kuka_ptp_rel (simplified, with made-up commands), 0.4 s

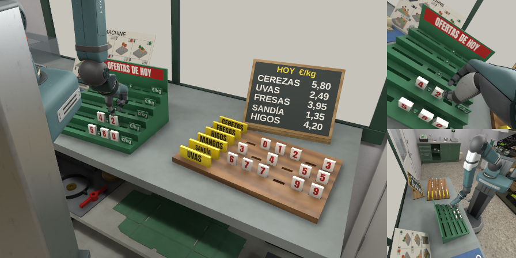R joints 13 53 134 -51 18, 487 -74 107, 19 15 -97, 88 -46 10, 7, tips 15 31 124, 15 63 125, 7 43 73. Torso joints 844. Base. Camera -441 -326 567, 87 -1 -49, 0 -100 2

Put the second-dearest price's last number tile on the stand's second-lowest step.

PTP_REL {A1 11.01, A2 -5.86, A3 -1.18, A4 10.90, A5 -7.47}
GRIP(10.8)
SET_index({index_x 0.1, index_y 0.0, index_z 0.9})
